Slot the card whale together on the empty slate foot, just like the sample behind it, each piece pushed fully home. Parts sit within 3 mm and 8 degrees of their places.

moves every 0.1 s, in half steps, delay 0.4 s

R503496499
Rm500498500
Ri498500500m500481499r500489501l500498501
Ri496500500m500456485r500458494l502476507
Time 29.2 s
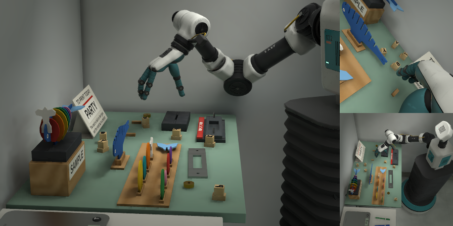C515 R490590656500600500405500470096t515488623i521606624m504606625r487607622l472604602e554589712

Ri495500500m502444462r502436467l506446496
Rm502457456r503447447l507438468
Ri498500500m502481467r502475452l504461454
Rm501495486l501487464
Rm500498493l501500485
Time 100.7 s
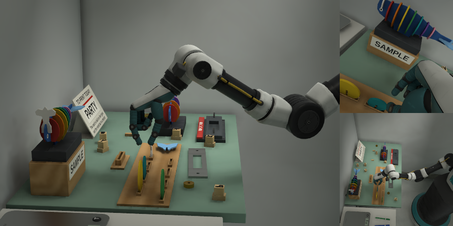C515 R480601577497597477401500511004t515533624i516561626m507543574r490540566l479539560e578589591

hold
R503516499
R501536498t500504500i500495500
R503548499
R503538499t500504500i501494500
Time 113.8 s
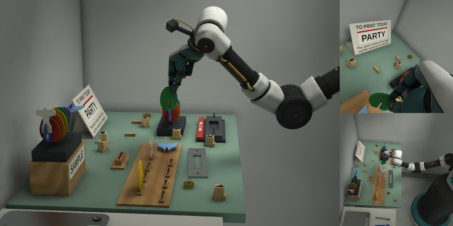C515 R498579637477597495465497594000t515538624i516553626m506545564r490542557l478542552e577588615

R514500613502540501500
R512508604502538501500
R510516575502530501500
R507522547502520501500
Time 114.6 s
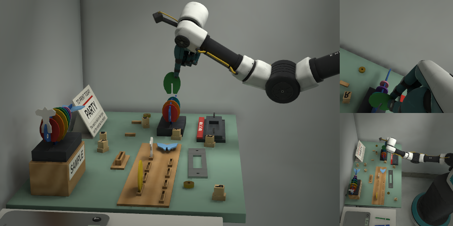C515 R502579681478597509518495598000t515538624i516553626m506545564r490542557l478542552e576575636

hold
hold
R504504499501500503500
R504514499501500504500
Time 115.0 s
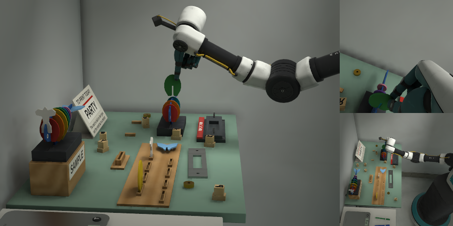C515 R502582684478597510522495598000t515538624i516553626m506545564r490542557l478542552e576576636

R504524499
R503528499501500503500
R503538499
R503546499
R503550499
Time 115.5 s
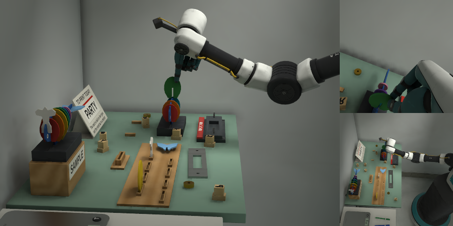C515 R502584684476597510522495598000t515538624i516553626m506545564r490542557l478542552e577577637

R503548499
R503538497t502508497
R503524497
R503508497
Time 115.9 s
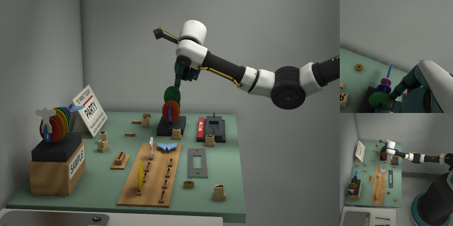C515 R502594684476596511522494597000t515538624i516553626m506545564r490542557l478542552e581582638

hold
hold
hold
hold
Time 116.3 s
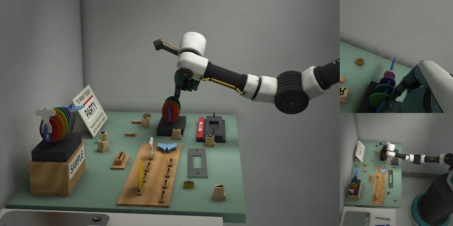C515 R502600684476596511522494597000t515538624i516553626m506545564r490542557l478542552e582584638

R503496499
hold
hold
hold
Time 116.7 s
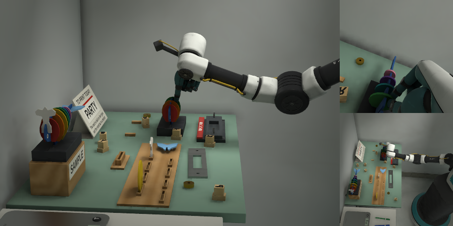C515 R502600684476596511522494597000t515538624i516553626m506545564r490542557l478542552e583584638

hold
hold
hold
hold
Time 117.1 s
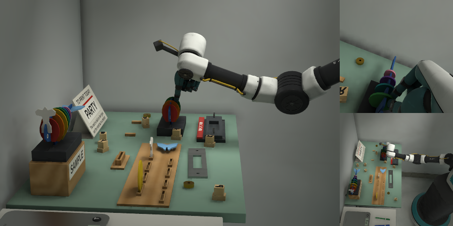C515 R502600684476596511522494597000t515538624i516553626m506545564r490542557l478542552e582584638

hold
hold
hold
hold
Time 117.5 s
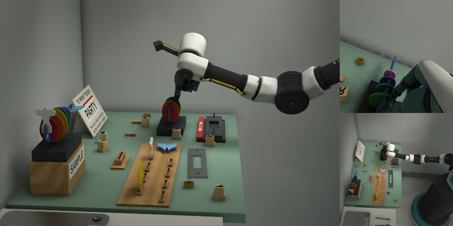C515 R502600684476596511522494597000t515538624i516553626m506545564r490542557l478542552e582584638

hold
hold
hold
hold
hold
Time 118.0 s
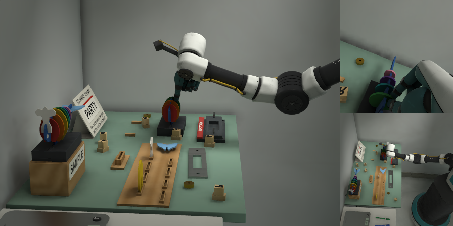C515 R502600684476596511522494597000t515538624i516553626m506545564r490542557l478542552e582584638

hold
hold
hold
hold
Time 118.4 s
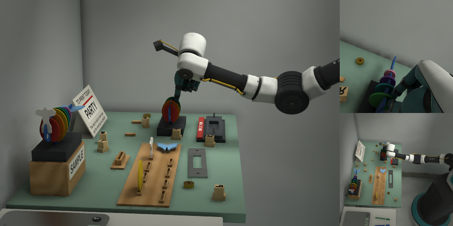C515 R502600684476596511522494597000t515538624i516553626m506545564r490542557l478542552e582584638

hold
hold
Rt502506498i501494498
Rt501503499i501497499
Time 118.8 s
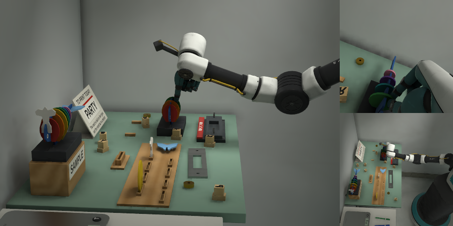C515 R502600684476596511522494597000t515538624i516553626m506545564r490542557l478542552e582584638

Rt500499500i500501500
Rt500497500i500503500
Rt500498500
hold
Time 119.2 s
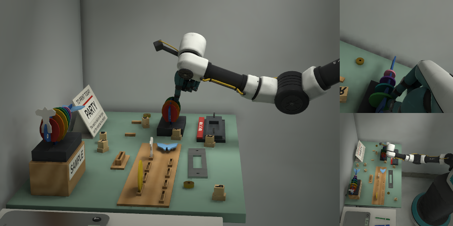C515 R502600684476596511522494597000t515538624i516553626m506545564r490542557l478542552e582584638

Ri499503500m500500502r500499502l500499501
Rt500501500m500501504r500499504l500500503
R503494499m500499506l501498505
R503488499m500500504l500499503
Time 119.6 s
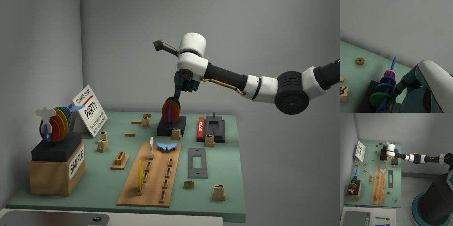C515 R502600684476596511522494597000t515536624i517555626m506545564r490542557l478542552e582584638

R503480499m500498505r500500502
R503468499m500499504r500500502l500500502
R503458497t500496501i500503500m500499504
R501452485500494500500r500500502
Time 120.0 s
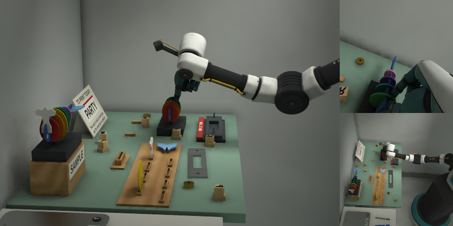C515 R502600684476596511522494597000t515536624i516558626m506544569r490541561l478540556e582584638

R498450470500484500500r500500502l501500502
R491456440500474500500r500500502
R484466412500466500500r500500502
R482478394499460497500l500499501
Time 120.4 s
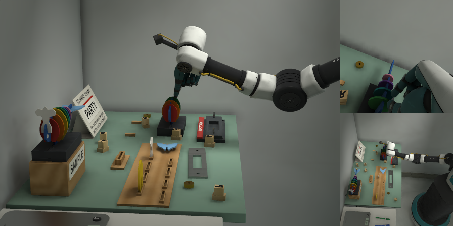C515 R502594684476596511522495598001t515535624i516559626m506543573r490541563l478540557e581583638

R480484387499458497500r500499501
R480488387498456499500
R480490387498456499500
R479494389498458499500
